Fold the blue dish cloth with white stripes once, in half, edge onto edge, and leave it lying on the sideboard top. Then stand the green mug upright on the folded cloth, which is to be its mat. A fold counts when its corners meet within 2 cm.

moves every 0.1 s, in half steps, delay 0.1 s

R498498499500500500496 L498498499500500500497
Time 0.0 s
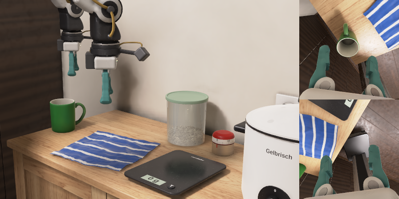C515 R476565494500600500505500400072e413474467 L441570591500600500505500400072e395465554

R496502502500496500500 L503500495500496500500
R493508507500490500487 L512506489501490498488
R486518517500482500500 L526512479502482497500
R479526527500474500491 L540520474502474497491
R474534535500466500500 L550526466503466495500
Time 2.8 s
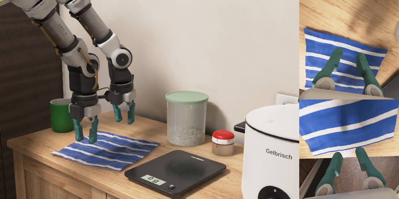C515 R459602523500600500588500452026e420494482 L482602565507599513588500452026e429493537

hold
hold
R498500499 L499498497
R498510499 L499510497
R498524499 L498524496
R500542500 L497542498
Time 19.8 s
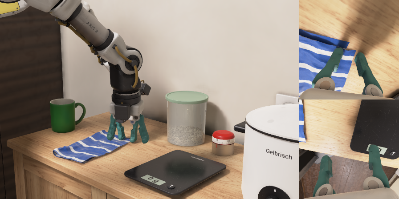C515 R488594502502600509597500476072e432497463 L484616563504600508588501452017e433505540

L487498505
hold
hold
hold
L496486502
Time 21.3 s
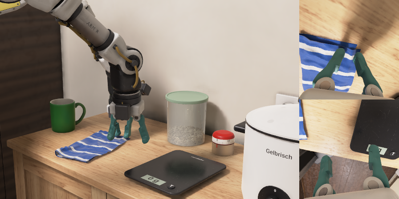C515 R488594503502600509597500476072e432497463 L480614568504600508588500452018e432502543

L498496499
L498488499
L498478499501500498506
L498464499
L498454499500500500508
L498456499
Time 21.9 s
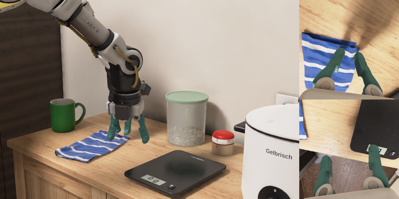C515 R488594503502600509597500476072e432497463 L480611568505600508588500452018e431499542

L498468499
L499482497
L499492497
hold
hold
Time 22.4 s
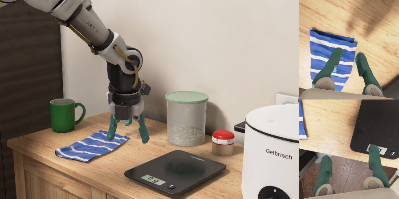C515 R488594503502600509597500476072e432497463 L480604568504600508588500452026e429494542

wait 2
L486488503501502503503
L470476509502504504506
L447458517503506507500
L431444524502508511511
L416436528503510514500
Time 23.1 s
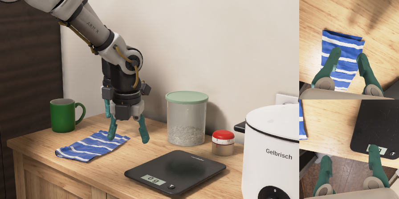C515 R488594503502600509597500476072e432497463 L474599570501600509586503449036e427490542

L408436532502510516500
L403444533503510517500
L398456537503510517500
L397476534503510514500
L402492535503508514503
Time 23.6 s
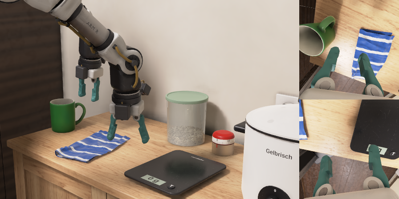C515 R488594503502600509597500476072e432497463 L451586578490599511580514442038e415476543

L419500527502506511500
L443500520502504508500
L470500509501504506500
L487500501
hold
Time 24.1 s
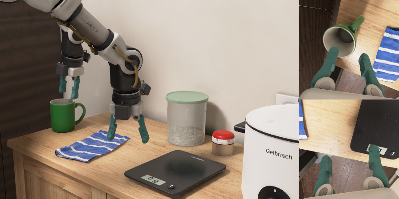C515 R488594503502600509597500476072e432497463 L437586584484598513576520439041e411472545

hold
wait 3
L498510499
L498526499
L498544499
L499552497
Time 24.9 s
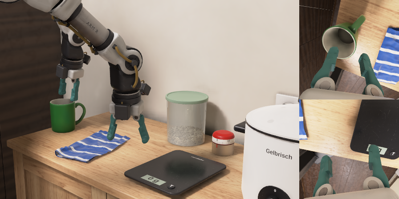C515 R488594503502600509597500476072e432497463 L437588584484598513576521438041e412474545

L499548497
L497536498
L497520498
hold
hold
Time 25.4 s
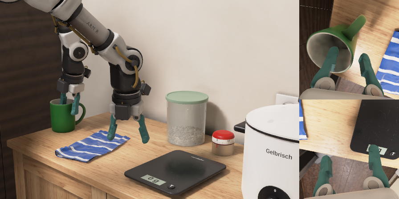C515 R488594503502600509597500476072e432497463 L437599584484598513576521439041e418480548

L498496499500500500460
hold
hold
hold
hold
hold
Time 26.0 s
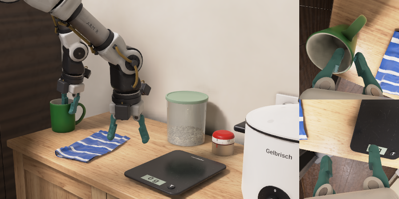C515 R488594503502600509597500476072e432497463 L437599584484598513576521438007e418480548

L499494497
L501480496
L503464492
L507456486
L511456481
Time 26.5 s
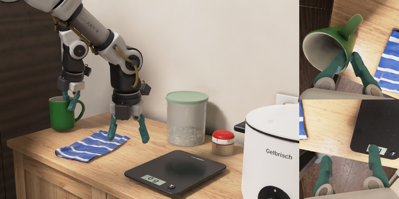C515 R488594503502600509597500476072e432497463 L437597583484598513576520438003e417478547

L507472486
L503486492
hold
hold
hold
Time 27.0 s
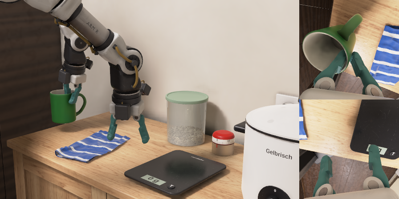C515 R488594503502600509597500476072e432497463 L439591581484598513576521438003e414475544

L507496486
L519496472
L535496451
L548494436
L558494421
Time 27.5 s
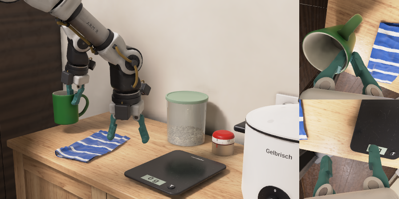C515 R488594503502600509597500476072e432497463 L441591578484598513576521439003e416476541

L564494415
L565496411
L566496412
L561498416
L556506424
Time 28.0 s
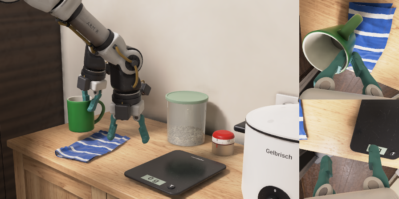C515 R488594503502600509597500476072e432497463 L456591558483598513576521439003e420479531

L536524450
L518538473
L503536492
L498528499501500498532
L497514501
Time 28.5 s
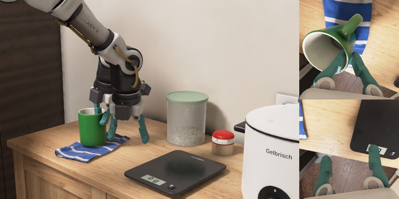C515 R488594502502600509597500476072e432497463 L467597545483598513576521438003e425486526

hold
hold
hold
hold
hold
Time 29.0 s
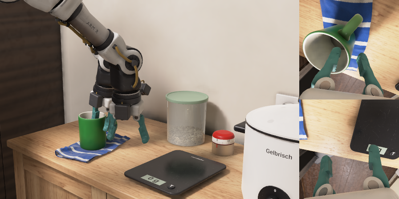C515 R488594502502600509597500476072e432497463 L467599545484598513576521439032e426488526

hold
L498482499
L498462499500500500504
L494436498501500498500
L487420494503500495525
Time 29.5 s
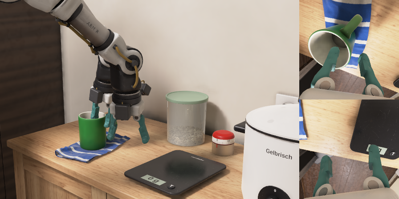C515 R488594503502600509597500476072e432497463 L467595545484598513576521439038e424486526

L472416484506500487500
L458420476511500481522
L457438478511500481500
L468456483508500484500
L484478492
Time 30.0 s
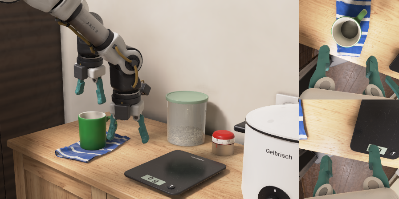C515 R488594502502600509597500476072e432497463 L459577542497598519578514439072e409470522

hold
hold
hold
hold
hold
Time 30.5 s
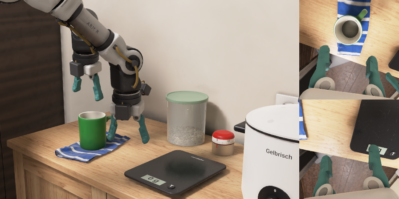C515 R488594502502600509597500476072e432497463 L459575541499598520579514440072e405468522

hold
hold
hold
hold
hold
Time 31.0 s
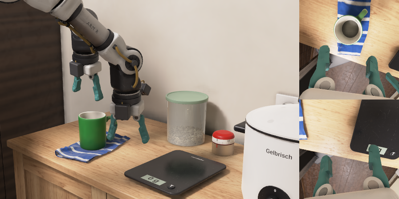C515 R488594502502600509597500476072e432497463 L458575541499598520579514440072e405468522

hold
hold
hold
hold
hold
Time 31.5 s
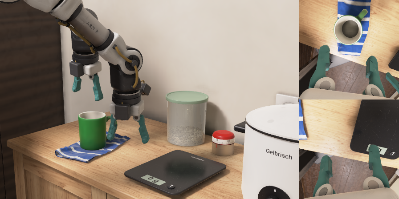C515 R488594502502600509597500476072e432497463 L458575541499598520579514440072e405468522

done
